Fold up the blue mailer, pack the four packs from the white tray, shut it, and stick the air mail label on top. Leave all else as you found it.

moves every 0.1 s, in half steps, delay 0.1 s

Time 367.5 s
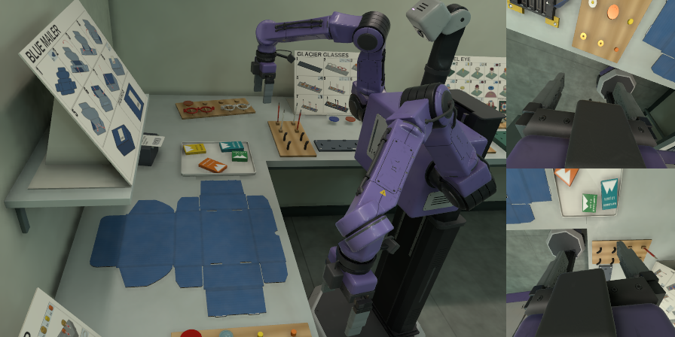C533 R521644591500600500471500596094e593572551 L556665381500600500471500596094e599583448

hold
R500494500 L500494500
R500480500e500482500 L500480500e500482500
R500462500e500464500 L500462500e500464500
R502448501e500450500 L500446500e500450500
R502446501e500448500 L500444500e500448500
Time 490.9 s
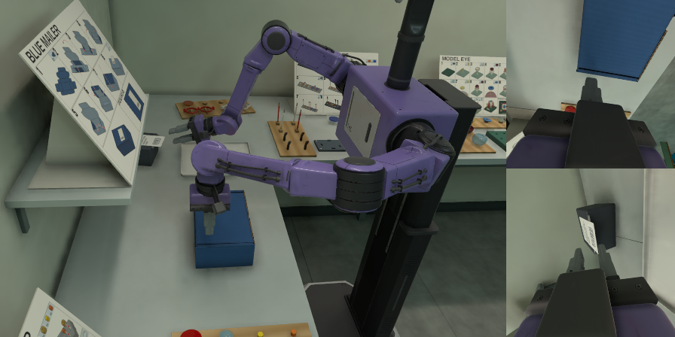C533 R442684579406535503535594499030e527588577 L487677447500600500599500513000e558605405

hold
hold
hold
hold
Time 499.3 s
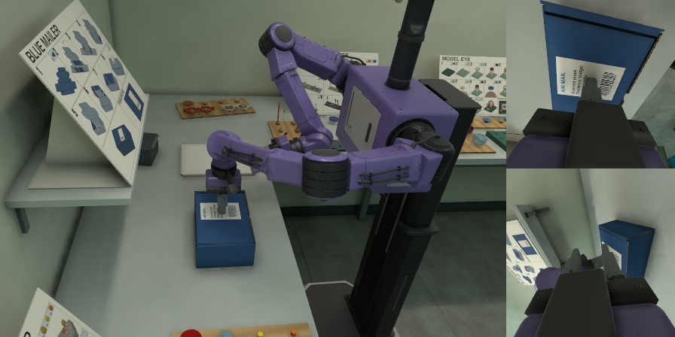C533 R511666513407535488535594504040e527588568 L493689483500600500599500513000e546611422

L562492508
L558504507
L535512504
L509516502
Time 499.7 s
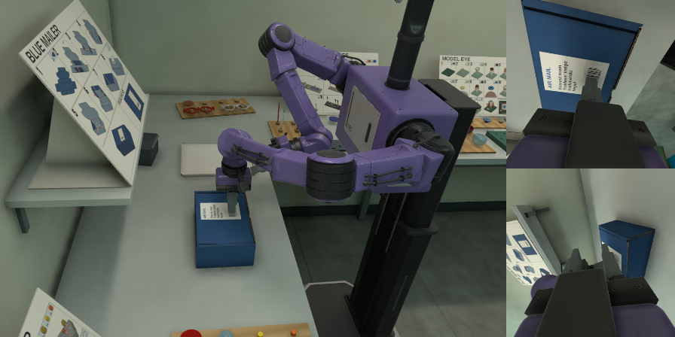C533 R511666513407535488535594504040e527588568 L501688484500600500599500513000e548610418

L502516501
L502500501
L505482496
L506448479
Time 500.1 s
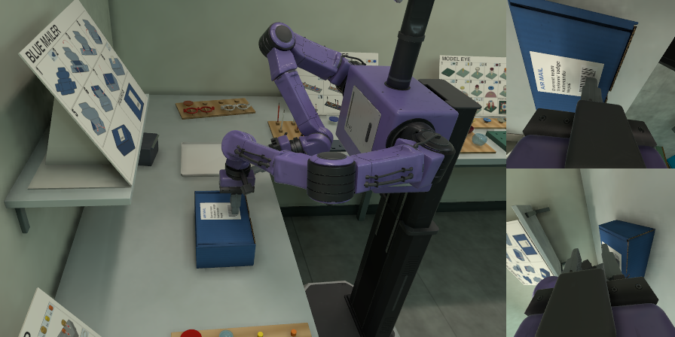C533 R511666513407535488535594504040e527588568 L503689484500600500599500513000e548610417

L504418455
L507416425
L512430403500500500513
L516446387
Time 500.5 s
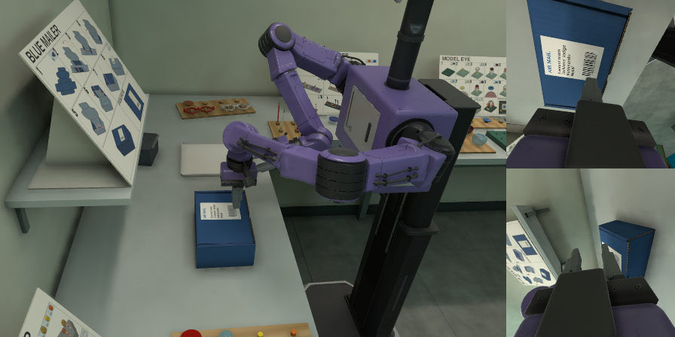C533 R511666513407535488535594504040e527588568 L503678477499600500599501513000e553605412

R500500500 L517452379500500497528
L518456378
L518460385
L514472420
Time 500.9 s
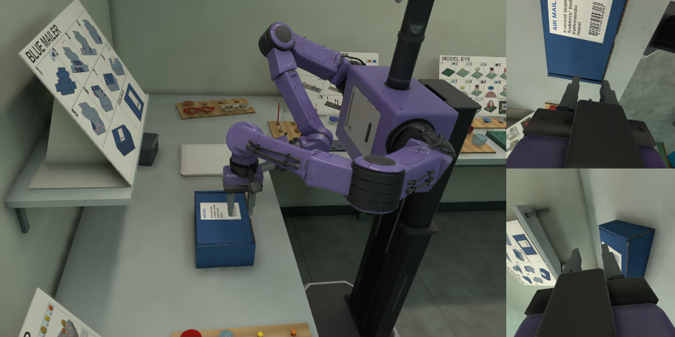C533 R511666513407535488535594504040e527588568 L506669457500600500599500513040e565600399

L507486458
hold
hold
hold
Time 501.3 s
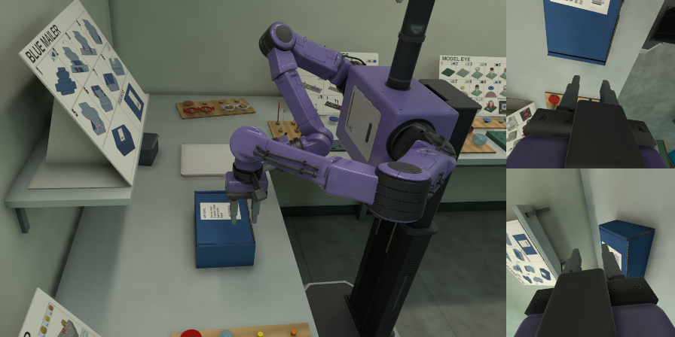C533 R511666513407535488535594504040e527588568 L508666447500600500599500513040e572600394

hold
hold
hold
L500498503
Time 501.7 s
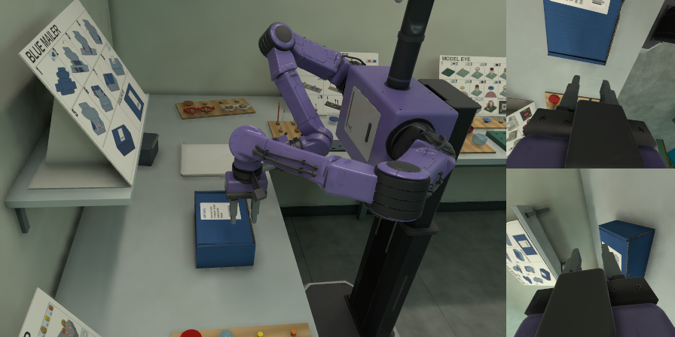C533 R511666513407535488535594504040e527588568 L508666447501600500599499513040e572600394

hold
hold
hold
hold
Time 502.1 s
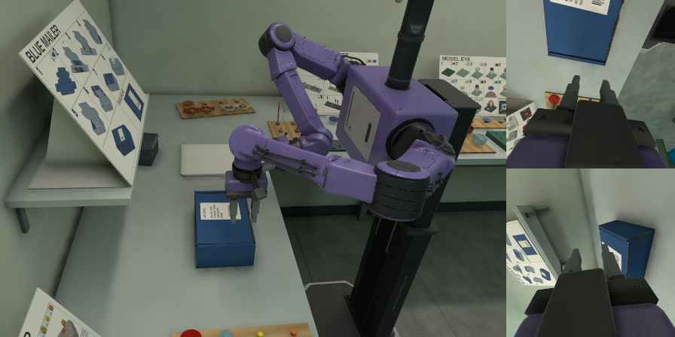C533 R511666513407535488535594504040e527588568 L508666447501600500599499513040e572599394

hold
hold
hold
hold
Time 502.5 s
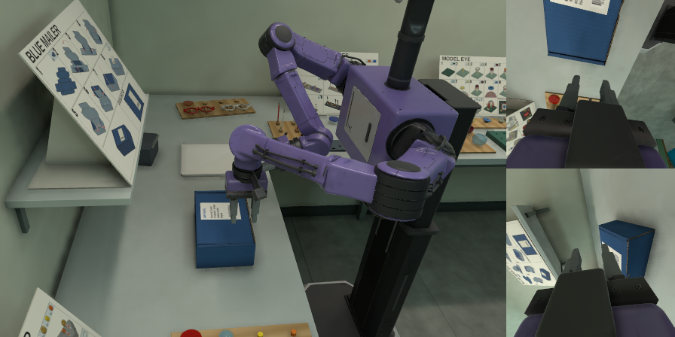C533 R511666513407535488535594504040e527588568 L508666447501600500599499513040e572599394

hold
hold
hold
hold
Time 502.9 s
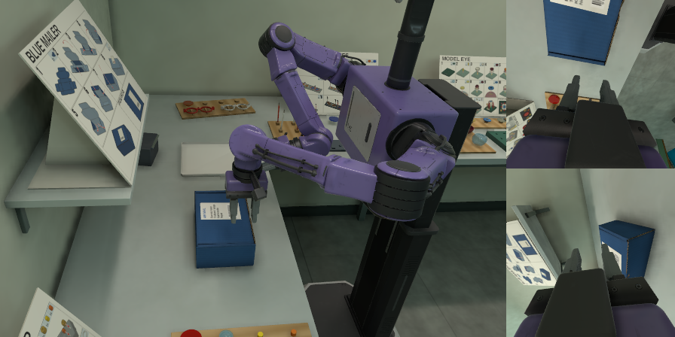C533 R511666513407535488535594504040e527588568 L508666447501600500599499513040e572599394

done
